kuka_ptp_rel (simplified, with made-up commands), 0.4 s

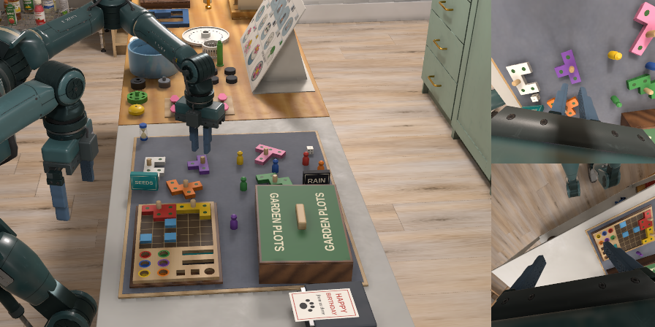R joints 129 50 -101 114 -60 97 -116, 368 -194 283, 0 0 -100, 0 100 0, 110. L joints 110 59 -121 98 -82 75 113, 467 333 80, 0 0 -100, 98 -22 0, 21. Torso joints 318. Base. Camera 825 -1185 993, -14 84 -53, 99 16 0

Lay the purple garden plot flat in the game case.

R: PTP_REL {A1 -0.01, A2 0.04, A3 -0.01, A4 0.07, A5 -0.03, A6 -0.03, A7 0.02}
L: PTP_REL {A1 -0.98, A2 1.26, A3 -2.96, A4 -1.54, A5 -0.83, A6 -3.01, A7 -2.26}
